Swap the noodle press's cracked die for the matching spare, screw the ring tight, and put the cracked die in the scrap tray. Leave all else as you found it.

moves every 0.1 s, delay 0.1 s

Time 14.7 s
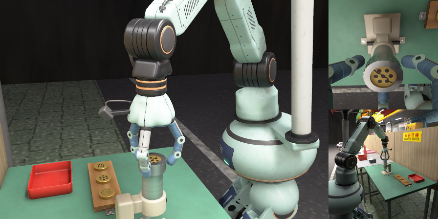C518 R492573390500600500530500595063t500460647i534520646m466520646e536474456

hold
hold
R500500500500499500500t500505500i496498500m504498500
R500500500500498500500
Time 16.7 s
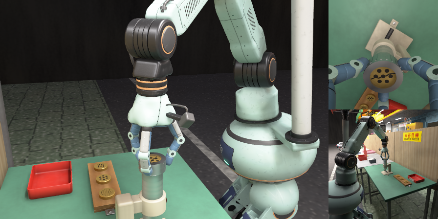C518 R493573390500600500408500460050t500467646i528517646m471517646e536474456

R500499500500445500500m524486490
R500499500500444500500
R500499500500445499500
R500499500500446499500
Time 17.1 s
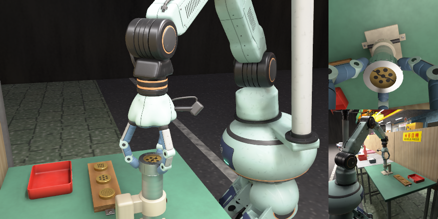C518 R493573390499600500467500405050t500467646i528517646m471517646e536473456

R500499500500445499500
R500499500500445499500
R500499499500445499500
R500499499500446500500
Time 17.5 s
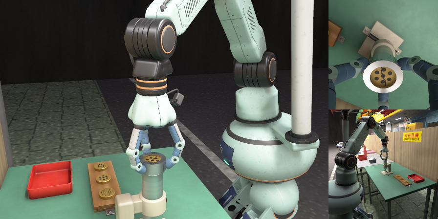C518 R493572390500600500547500412050t500467646i528517646m471517646e536473456

R500499500500446500500
R500499500500444499500
R500499500500445499500
R500499500499445500500
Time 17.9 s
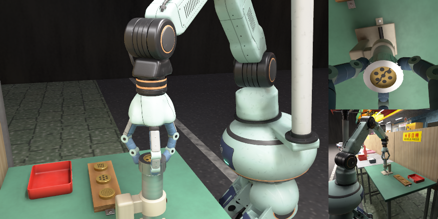C518 R492572390500600500597500474050t500467646i529516646m471517646e536473456

R500499500499445500500
R500499499500446500500
R500499499500452500500
R500499500500461500500
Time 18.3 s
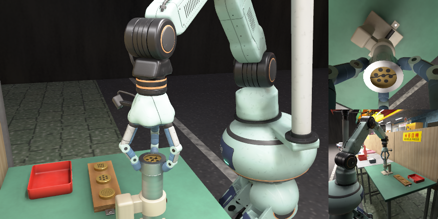C518 R492572390500600500586500551050t500467646i529517646m471517646e536473456

R500499500500477500500i477487490m522485490
hold
R500499500500499500500
hold
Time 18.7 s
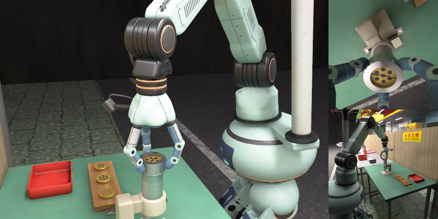C518 R492572390500600500568500573050t500467646i528517646m471517646e536473456

Rt500514495i483490493m517489493
R500499500500499500500t500505498i494496498m506496498
Rt500499500i501500500m499500500
Rt500497500i503502500m498502500
R500499499500503500500t500495500i504502500m496502500
R501499500500517500500t500495500i505502500m496503500
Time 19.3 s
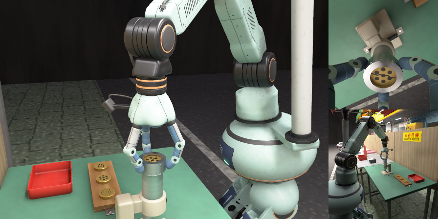C518 R492572390500600500568500574055t500465646i530518646m469518646e536473456

R501500500500532500500m497501500
R500501500500544500500i502501500
R500501500501551500500
R500500500501554500500
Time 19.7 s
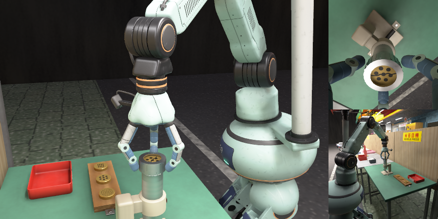C518 R493572390500600499592500539063t500460646i534520646m466520646e536473456

R500500500501555501500
R500500500501555501500
R500500500500554500500
R500500500500555500500
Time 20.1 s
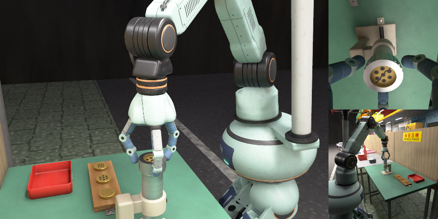C518 R493572390500600500592500460063t500460646i534520646m466520646e536473456

R500500500501555500500
R500500500501555500500
R500500500500554501500
R500500500500555501500
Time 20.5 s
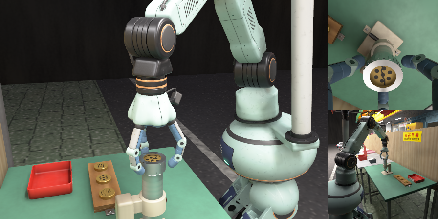C518 R493572390500600500534500406063t500460646i534520646m466520646e536474456

R500500500500556500500
R500500500501555500500
R500500500501556500500
R500500500500555501500
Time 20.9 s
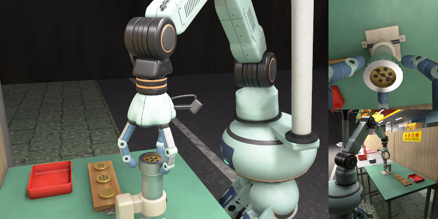C518 R493572390500600500454500411063t500460646i534520646m466520646e536473456

R500500500500555501500
R500500500500555500500
R500500500500554500500
R500500500501555500500
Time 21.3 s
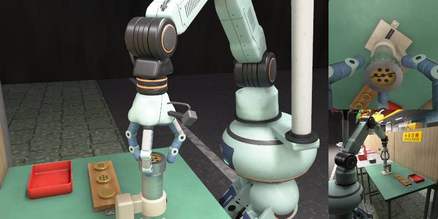C518 R493572390500600500404500473063t500460646i534520646m466520646e536473456

R500500500501555500500
R500500500500555501500
R500500500500556501500
R500500500500556501500
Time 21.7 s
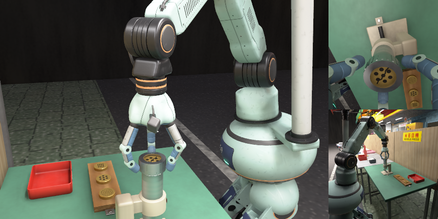C518 R492572390500600500415500552063t500460646i534520646m466520646e536473456

R500500500501554500500
R500500500501554500500
R500500500500554501500
R500500500500548501500
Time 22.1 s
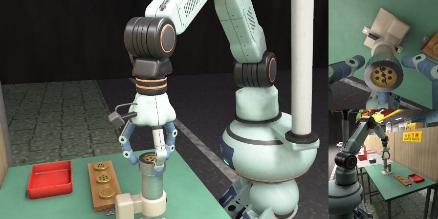C518 R492572390500600500480500598063t500460646i534520646m466520646e536474456

R500499500500539500500
R500500500500523500500
hold
R500500500500501500500
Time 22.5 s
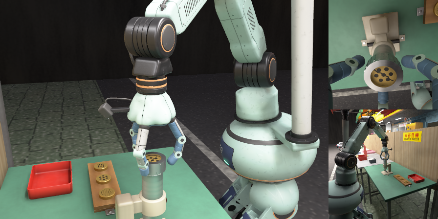C518 R492572390500600500535500594063t500460646i534520646m466520646e536473456

hold
Rt500506500i495497500m505498500
R500500500500499500500t500502500i497498500m503499500
R500500500500498500500t500510498i487493497m513493497
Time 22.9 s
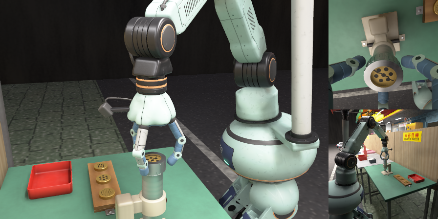C518 R492572390500600500536500593059t500463646i533519646m467519646e536473456

R500501500500499500500t500505500i496498500m503498500
R500501500500498500500i501501501m499500501
R500500500500486500500t500506499i491494498m509494498
R500501500500470500500t500515494i478487491m522487491
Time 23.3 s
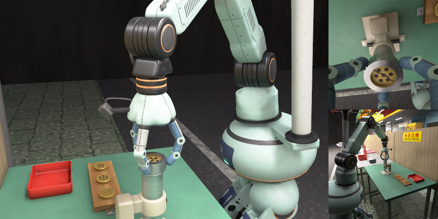C518 R492572390500600500532500595054t500466647i530518647m469518647e536473456

R500501500500457500500t500523491i470482485m531483485
R500500500500449499500t500521492i473484486m529484486
R500500500500445499500i474485487m528485487
R500500500500445500500t500520492m527485487
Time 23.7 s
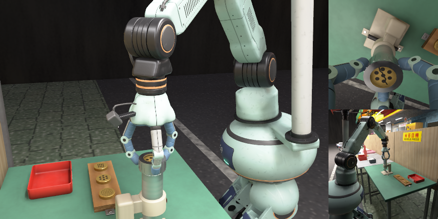C518 R492572390500600500467500594050t500467646i528516646m471517646e536474456

R500500500499445500500i475486488
R500500500499444499500
R500499500500444499500
R500499500500445500500
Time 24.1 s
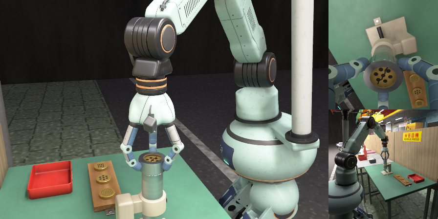C518 R492572390500600500408500540050t500467646i528516646m471517646e536473456

R500500500499445500500
R500499500499445499500
R500499500500445499500
R499500500500444499500
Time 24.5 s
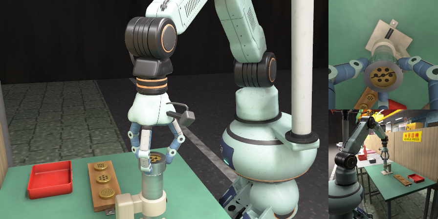C518 R493572390500600500408500460050t500467646i528516646m471517646e536473456

R500499500500444499500
R500499500499445499500
R500499500499445499500
R500499500500445500500
